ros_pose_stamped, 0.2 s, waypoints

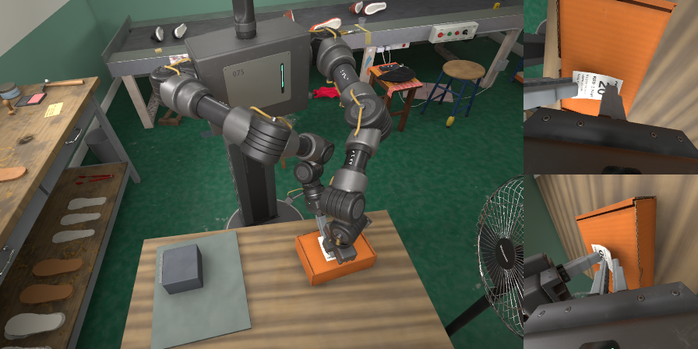R 502 50 103, 66 -4 -75, -75 4 -67, 9. L 567 45 86, -17 2 -99, 98 -9 -17, 0. Base. Camera 929 -266 919, -67 20 -72, 36 93 -8
right_pose: {position: {x: 0.5015, y: 0.0496, z: 0.1025}, orientation: {x: -0.640, y: 0.681, z: -0.260, w: 0.243}}
right_gripper: {position: 0.0085}
left_pose: {position: {x: 0.5670, y: 0.0446, z: 0.0864}, orientation: {x: -0.736, y: -0.672, z: 0.058, w: 0.063}}
left_gripper: {position: 0.0000}
base: {forward: 0.0000, left: 0.0000, turn_left: 0.000}

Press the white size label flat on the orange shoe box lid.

right_pose: {position: {x: 0.4815, y: 0.0506, z: 0.1177}, orientation: {x: -0.675, y: 0.657, z: -0.235, w: 0.240}}
right_gripper: {position: 0.0093}
left_pose: {position: {x: 0.5673, y: 0.0446, z: 0.0833}, orientation: {x: -0.736, y: -0.671, z: 0.059, w: 0.064}}
